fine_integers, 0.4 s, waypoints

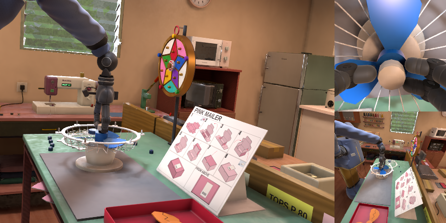R 687 -97 1008, 0 0 -100, -12 99 0, 36, tips 0 -30 159, 15 28 160, -15 28 161. Base. Camera 639 -1498 1333, 20 97 -16, 98 -19 10
68707,-9707,100792,1860,-31334,32,3559,0,-2970,15886,1517,2836,16044,-1517,2842,16063,0,0,0

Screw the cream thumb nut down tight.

68853,-9593,100852,13757,-28206,2,3510,0,-2948,15888,1517,2827,16033,-1517,2767,16046,0,1,-3
